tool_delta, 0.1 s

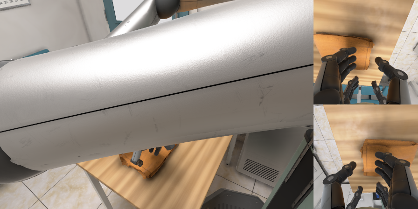R -175 512 443, 4 100 -3, 55 1 83, 45, tips 0 -33 145, 23 31 146, 0 30 147, -23 31 147. L -81 514 386, -10 99 8, -56 1 -83, 46, tips 0 32 145, 23 -31 146, 0 -31 147, -23 -31 146. Base. Camera 618, -5 61 79, 100 8 0

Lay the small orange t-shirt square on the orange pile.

R499534496500500500501t500500500i500500500m500500500r500500500 L503466495500501500499t500500500i500500500m500500500r500500500 B500500500
